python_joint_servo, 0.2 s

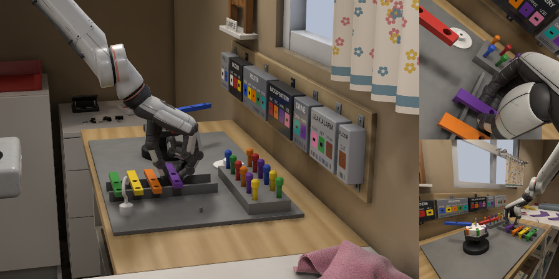R joints 38 11 122 47 31 -91, 533 -246 58, 0 0 -100, 100 0 0, 14, tips 22 49 176, 33 84 178, 9 84 178, -13 57 87, -30 56 78. Torso joints 443. Base. Camera 243 -1760 583, 23 93 -28, 97 -24 0
arm.servo_j([0.666, 0.193, 2.131, 0.816, 0.544, -1.596])
arm.gripper.move(0.014)
arm.move_thumb(0.022, 0.049, 0.176)
arm.move_index(0.033, 0.084, 0.178)
arm.move_middle(0.009, 0.084, 0.178)
arm.move_ring(-0.013, 0.057, 0.087)
arm.move_little(-0.030, 0.056, 0.078)
torso.move(0.443)
base.move(0.000, 0.000, 0.000)

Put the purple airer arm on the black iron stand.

arm.servo_j([0.656, 0.117, 2.113, 0.657, 0.596, -1.425])
arm.gripper.move(0.000)
arm.move_thumb(0.025, 0.079, 0.165)
arm.move_index(0.031, 0.069, 0.172)
arm.move_middle(0.008, 0.069, 0.171)
arm.move_ring(-0.014, 0.058, 0.083)
arm.move_little(-0.030, 0.057, 0.075)
